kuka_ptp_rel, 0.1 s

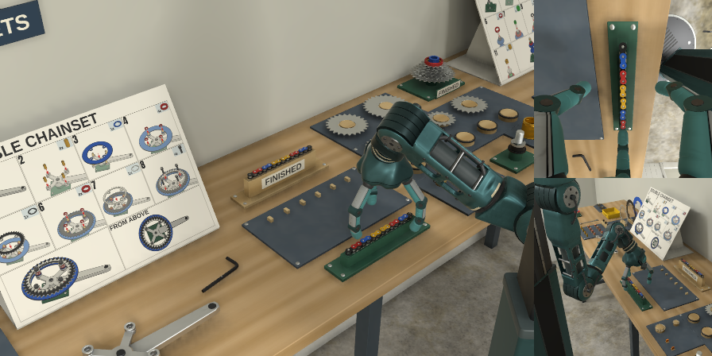R joints -76 -2 127 -35 -102 -133, 210 266 67, 0 0 -100, -97 -24 0, 106, tips 0 -61 153, 53 31 153, -53 31 153. Torso joints 749. Base. Camera -808 364 843, 82 9 -56, 9 -100 -3

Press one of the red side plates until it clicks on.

PTP_REL {A1 -0.02, A2 -0.36, A3 -0.83, A4 0.11, A5 0.96, A6 0.70}
GRIP(106.2)
